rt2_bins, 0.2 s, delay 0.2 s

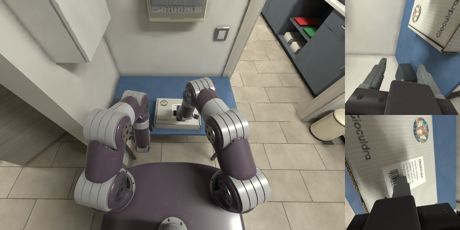R 546 -38 82, 55 13 -82, 83 -5 55, 0. L 473 168 149, 93 10 -34, -34 -4 -94, 70. Base. Head 0 58. Camera 12 1 915, 53 0 -85, 0 -100 0

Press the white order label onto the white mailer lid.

0 124 128 128 128 128 128 255 128 128 128 128 128 128 64 128 128 128 128 128
